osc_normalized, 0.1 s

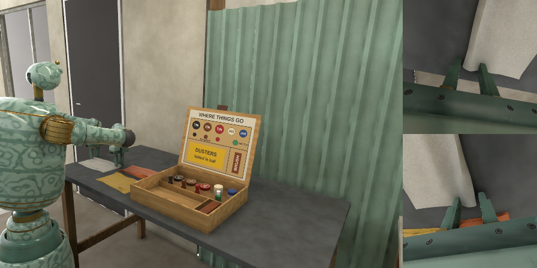R 508 9 21, -5 -1 -100, 99 13 -5, 32. L 475 245 21, -5 -1 -100, -99 -14 5, 32. Base. Camera -344 -1361 599, 74 63 -23, 65 -76 4

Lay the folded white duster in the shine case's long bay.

[0.000, -0.001, -0.006, 0.000, 0.000, 0.000, 0.42, 0.000, -0.001, -0.006, 0.000, 0.000, 0.000, 0.42, 0.000, 0.000, 0.000]
